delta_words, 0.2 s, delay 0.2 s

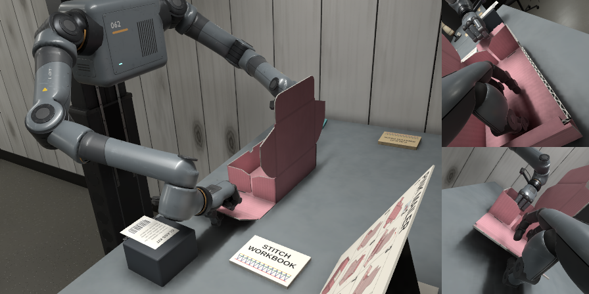R -35 596 878, 27 91 33, 54 -42 73, 18, tips 18 22 109, 26 69 107, 6 44 72, -13 40 65. L 126 607 1123, -2 100 0, 58 1 81, 28, tips 15 -16 124, 26 -76 126, 6 -44 74, -13 -40 67. Base. Camera 627, -4 43 90, 100 8 0

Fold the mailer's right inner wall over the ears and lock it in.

R right 28 up 18 away 40 tipnear 1 tipleft 1 open 9t499494499i500507502m500500502r500500502 L down 17 away 1 tipaway 1 open 4t500499500i501490500m500500500r500500500 B500500500
